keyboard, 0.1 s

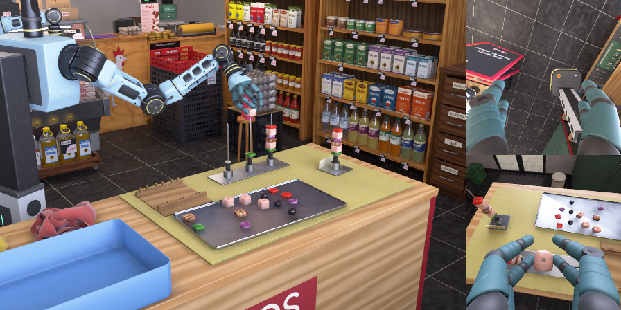R 70 492 1850, 48 73 -48, -71 0 -71, 26, tips 19 -21 131, 19 21 131, -19 22 131, -19 -21 131. L -755 448 2341, 0 100 0, 84 0 -55, 112, tips 19 66 131, 19 -66 131, -19 -66 131, -19 66 131. Base. Camera 751, 0 34 94, 100 0 0

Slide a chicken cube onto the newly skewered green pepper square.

R> f5 x1
